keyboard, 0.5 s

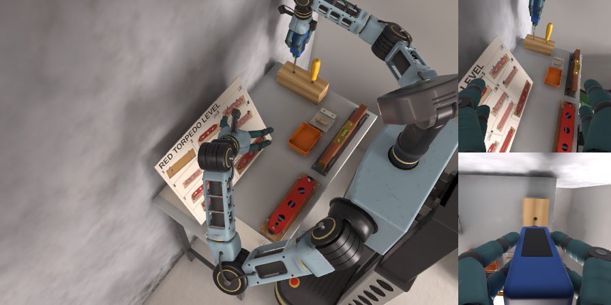R 209 1169 1080, 0 100 0, 58 0 82, 34, tips 19 -24 130, 19 26 131, -19 26 131, -19 -25 130. L 14 1024 627, 33 63 70, 93 -9 -36, 112, tips 19 66 131, 19 -66 131, -19 -66 131, -19 66 131. Base. Camera 2204, -3 88 48, 100 3 0

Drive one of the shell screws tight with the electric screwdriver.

R> a11 r15 s61 q19 x15
